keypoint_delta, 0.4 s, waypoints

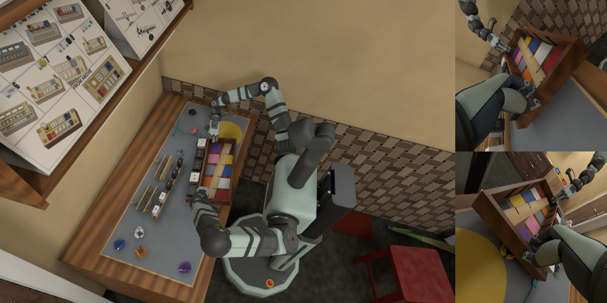R 49 1150 905, 1 100 -1, -12 -1 -99, 2, tips 12 31 104, 19 45 106, 6 46 105, -9 36 47. L 8 1149 539, 0 100 1, -11 1 -99, 2, tips 13 -32 105, 22 -47 106, 7 -47 106, -8 -36 47. Base. Camera 1224, 8 81 58, 99 -10 0

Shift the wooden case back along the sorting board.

R501489486492501496493501505t504531483i496482492m498487492r500500500 L499490487493499504492499495t504467482i494517492m497517490r500500500 B500500500
